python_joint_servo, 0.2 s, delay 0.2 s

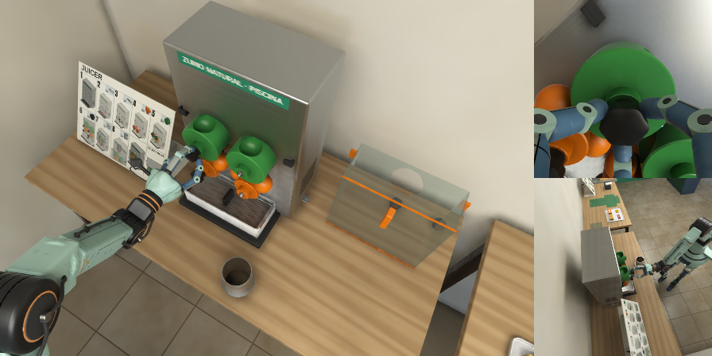R joints 2 31 101 29 -55 50, 706 -125 307, 90 -43 -1, -39 -84 39, 33, tips 0 -24 146, 22 13 146, -21 12 146. Torso joints 198. Base. Camera 162 -371 1095, 53 4 -84, 10 -99 2
arm.servo_j([0.035, 0.534, 1.765, 0.502, -0.962, 0.879])
arm.gripper.move(0.033)
arm.move_thumb(0.000, -0.024, 0.146)
arm.move_index(0.022, 0.013, 0.146)
arm.move_middle(-0.021, 0.012, 0.146)
torso.move(0.198)
base.move(0.000, 0.000, 0.000)

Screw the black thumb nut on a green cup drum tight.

arm.servo_j([0.034, 0.528, 1.773, 0.502, -0.965, 1.743])
arm.gripper.move(0.018)
arm.move_thumb(0.000, 0.001, 0.133)
arm.move_index(-0.009, -0.005, 0.125)
arm.move_middle(0.009, -0.005, 0.126)
